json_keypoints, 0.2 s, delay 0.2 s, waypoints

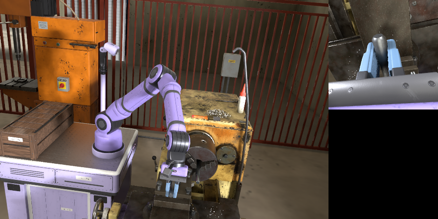R 641 -670 1161, -1 -34 -94, -100 4 0, 17. Camera 652 -1535 1810, -7 93 -35, 99 10 8
{"arm": {"points": [642.8, -628.8, 1274.2, 659.5, -670.4, 1161.4, 622.6, -669.0, 1161.5]}}

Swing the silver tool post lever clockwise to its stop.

{"arm": {"points": [636.0, -628.8, 1274.6, 671.8, -671.7, 1161.7, 595.0, -667.4, 1161.9]}}
